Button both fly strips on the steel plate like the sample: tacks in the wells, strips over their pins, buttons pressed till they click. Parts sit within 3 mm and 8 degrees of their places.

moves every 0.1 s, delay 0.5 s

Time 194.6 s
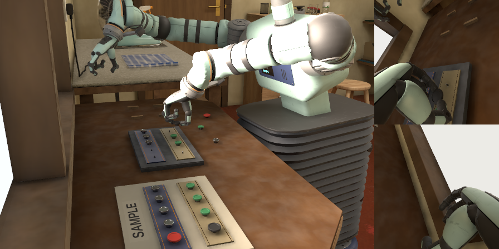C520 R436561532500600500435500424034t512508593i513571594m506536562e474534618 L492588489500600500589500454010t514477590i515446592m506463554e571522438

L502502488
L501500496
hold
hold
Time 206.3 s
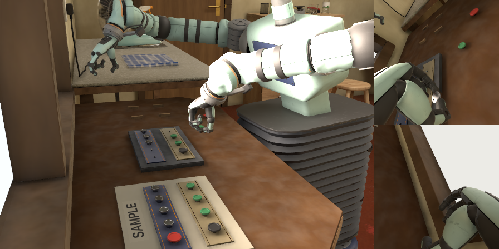C520 R436561532500600500435500424034t512508593i513571594m506536562e474534618 L504588479500600500574500433006t514474590i515449592m506463555e583524434

L478503488499492502500
L486503492500494501500
L494501496500496501500
hold
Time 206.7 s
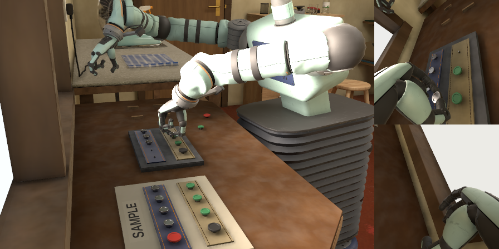C520 R436561532500600500435500424034t512508593i513571594m506536562e474534618 L487588470501600500582499443006t514474590i515449592m506463555e574526436

hold
L501499501499500500500
hold
hold
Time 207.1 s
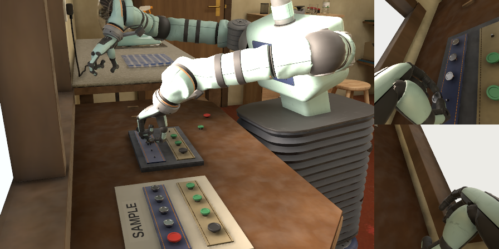C520 R436561532500600500435500424034t512508593i513571594m506536562e474533618 L476590464501600500588499453006t514474590i515449592m506463555e566529439

L502503503
L504507505501500500500e498502501
L503507503
L501504501
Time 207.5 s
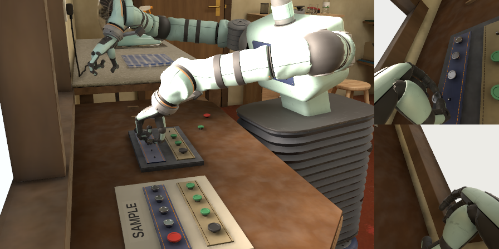C520 R436561532500600500435500424034t512508593i513571594m506536562e474533618 L476590464500600499589500454006t514474590i515449592m506463555e566529439

L501503501
L501502501
L501501501
L501501501
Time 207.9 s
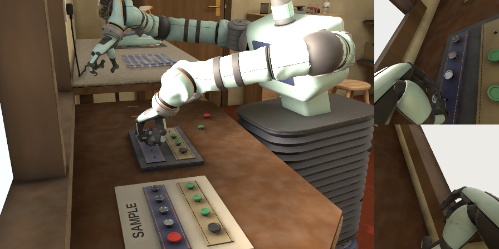C520 R436561532500600500435500424034t512508593i513571594m506536562e474534618 L477592465500600500589500454006t514474590i515449592m506463555e566529439

hold
hold
hold
hold
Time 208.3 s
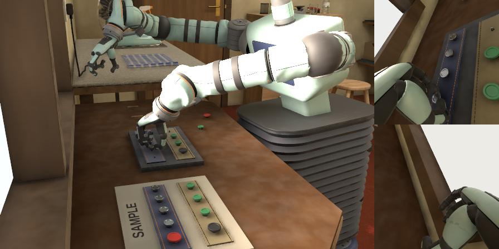C520 R436561532500600500435500424034t512508593i513571594m506536562e474534618 L477594465500600500589500454006t514474590i515449592m506463555e566530439

Lt500498500i500502499
L501498501t499500500i500501500
Lt500501500i500499500
Lt500502500i500498500
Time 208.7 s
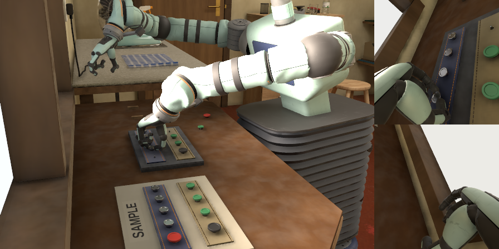C520 R436561532500600500435500424034t512508593i513571594m506536562e474533618 L477595465500600500589500454006t514474590i515449592m506463555e566530439

Lt500503500i500497500
Lt500503500
Li499497500m500500502
Lt500499500m500500504
L501497500i500499499m500500505
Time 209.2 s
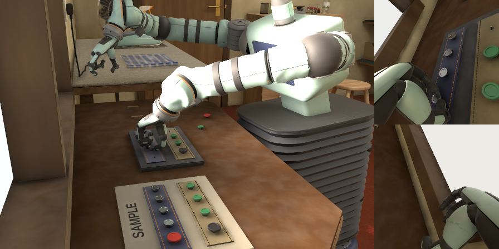C520 R436561532500600500435500424034t512508593i513571594m506536562e474534618 L477595465500600500589500454008t514476591i515447592m506463555e566530439

L501495500t500499500m500500505
L501493501
L501492501
L502493500m500500501
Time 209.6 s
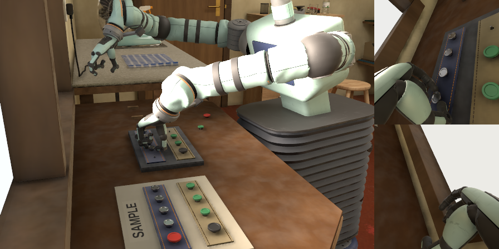C520 R436561532500600500435500424034t512508593i513571594m506536562e474534618 L477595465500600500589500454012t514479591i514444592m506463556e566530439

hold
hold
hold
Lt501495500i501505500
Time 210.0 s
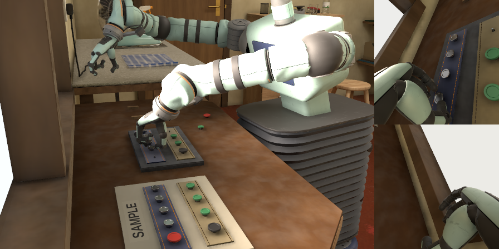C520 R436561532500600500435500424034t512508593i513571594m506536562e474533618 L477593465500600500589500454011t514477591i515444591m506464561e566529439

hold
Li500505500
Li500505500
Lt500499500
Lt500499500
Lt500497500
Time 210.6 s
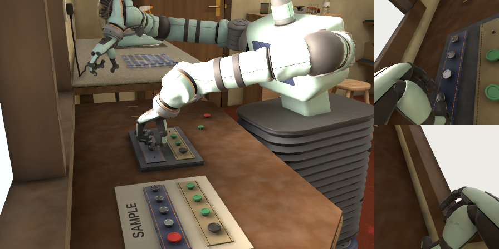C520 R436561532500600500435500424034t512508593i513571594m506536562e474534618 L477592465500600500589500454008t514475591i515446591m506464562e566529439

Lt500501500
Lt500498499i501503499m500500499
Lt500498500i500501500m500500501
L501500501t500498499i500501499m499500500
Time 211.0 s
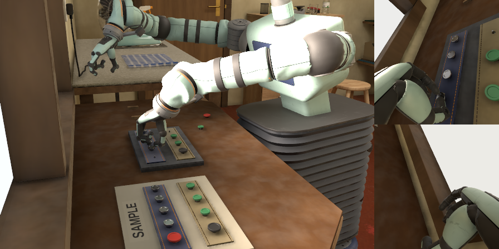C520 R436561532500600500435500424034t512508593i513571594m506536562e474533618 L477592465500600500589500454002t515472591i515452592m506464562e566529439

L501503501500499501500t500496499i500503499m500500498
L501506500t500499500i500499500m500500501
L501508500i500498501m500500501
L501512501i499497502
L500514500t500502502i499497503
L501515500499501499500t500502502i499498502
L501515500t501499501i500500501m500500499
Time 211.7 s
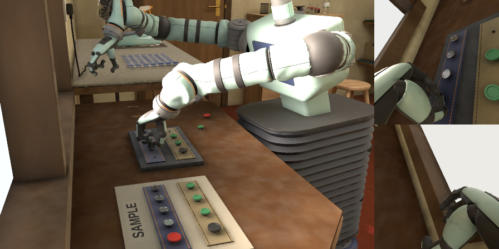C520 R436561532500600500435500424034t512508593i513571594m506536562e474533618 L477593465500600500589500455000t515469590i516454591m505464561e566529439

L501510500m500500497
L501502500
L501497500500500499500m500500497
Lm500500497
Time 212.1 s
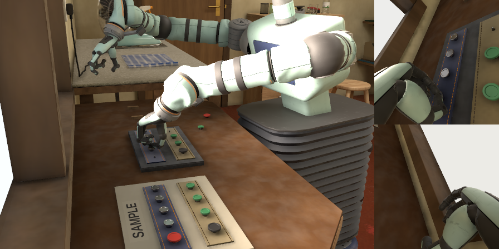C520 R436560532499600500435499424034t512508593i513571594m506536562e474534618 L477594465498600500589502455000t514467588i516455589m505464562e566531439

hold
Lt500499501i500500501m500500497
Li500501501
Lt500499500
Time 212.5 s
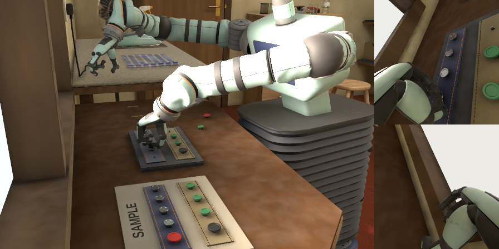C520 R436561532500600500435500424034t512508593i513571594m506536562e474534618 L477594465499600500589500454000t515467587i516455588m505464560e566531439

Lm500499499
L504495504500502500500t500501500i500499500m500499500
L508489510500505500500t500506501i499493501m500500503
L513486519500508500500t499511502i498488501m500500505
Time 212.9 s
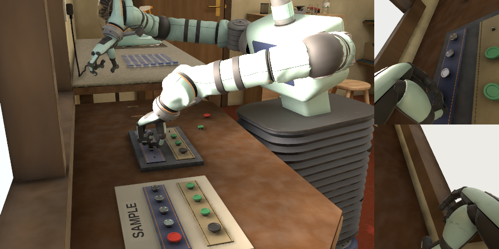C520 R436560532500600500435500424034t512508593i513571594m506536562e474534618 L477593465500600500589500455000t515466589i516455589m505464557e566530439

L518487528500510500500t499512501i498488501m500500505e503492500
L523491534500511500500m500500505
L526495540500511500500
L529497544500511500500
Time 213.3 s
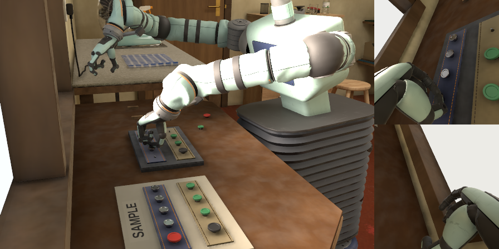C520 R436561532500600500435500424034t512508593i513571594m506536562e474534618 L477593465500600500589500454000t515466589i516455590m505463555e567530438

L530498545500511499500
L530500545501511499500e495495503
L529501545501511500500
L527504541500511500500
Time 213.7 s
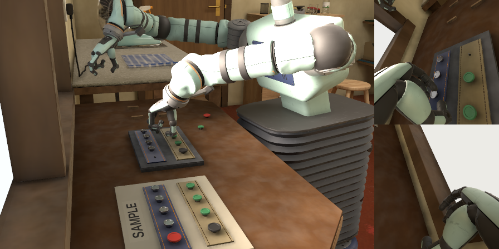C520 R436560532500600500435500424034t512508593i513571594m506536562e474533618 L485588476499600499581500442013t514478590i514443591m505463561e570526438

L523507535500511499500
L518508527501510499500
L513505519501508500500
L508502511501505500500
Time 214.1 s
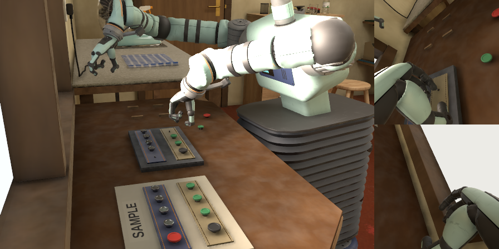C520 R436561532500600500435500424034t512508593i513571594m506536562e474534618 L497588495499600499570500429014t514480590i514442591m505463563e570523438

L504500504
hold
hold
hold
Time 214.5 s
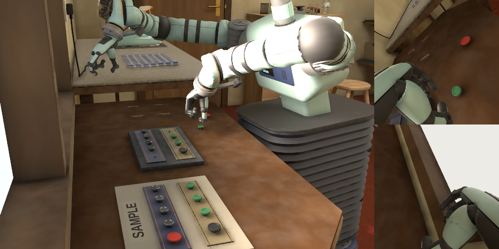C520 R436561532500600500435500424034t512508593i513571594m506536562e474534618 L507591512499600500557500418015t514480590i514442591m505463563e565524440

hold
hold
L501500500
hold
hold
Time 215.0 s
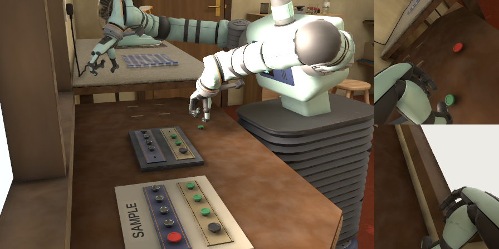C520 R436561532500600500435500424034t512508593i513571594m506536562e474534618 L508592513499600500555501416015t514480590i514442591m505463563e565524440

L501500500
L503505501499501500500
L504511501
L503512501
L502510501
L502507501
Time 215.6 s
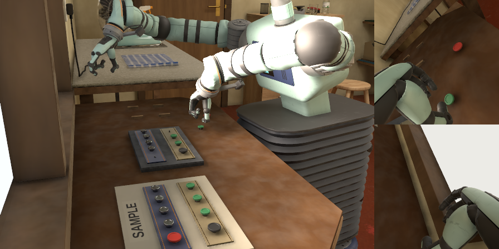C520 R436561532500600500435500424034t512508593i513571594m506536562e474534618 L508592513499600500555501416015t514480590i514442591m505463563e565525440

L501503501
L501501501
hold
hold
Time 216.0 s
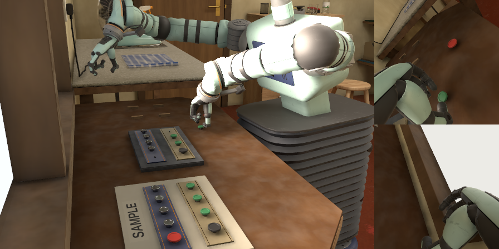C520 R436561532500600500435500424034t512508593i513571594m506536562e474534618 L509596513500600500554500416015t514480590i514442591m505463563e564527440

hold
Lt501495500i501505500
hold
Li500505500
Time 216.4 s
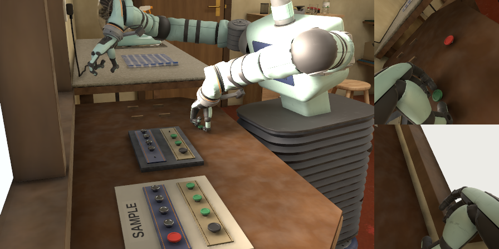C520 R436561532500600500435500424034t512508593i513571594m506536562e474534618 L509599513500600500554500416015t514480590i514442591m505463563e564528440

Lt500498500i500505500
Li501505500
Lt499501499i500501499m500500499
Lt500499498i501502498m500500497
hold
